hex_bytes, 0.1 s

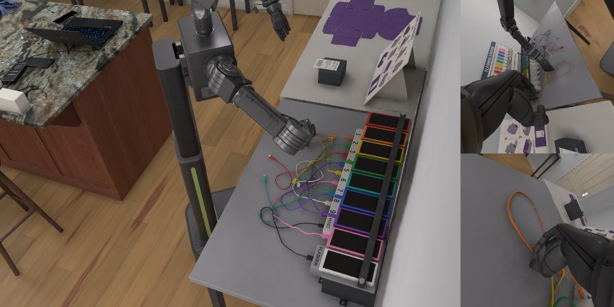R 177 1362 1362, 21 98 -2, 8 0 100, 0, tips 15 32 91, 17 43 92, 5 38 52, -8 36 47, -18 35 43. L 112 1054 1706, 35 94 2, -5 0 100, 15, tips 14 -20 91, 14 -59 92, 6 -37 62, -8 -34 56, -17 -33 50. Base. Camera 1370, -8 71 70, 99 11 0

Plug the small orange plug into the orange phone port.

8387FC7F87FB8017E5FFF800800800800800800800800800800800800800800800800800800800800800D00800800800800800800800800800800800800800800800800800800
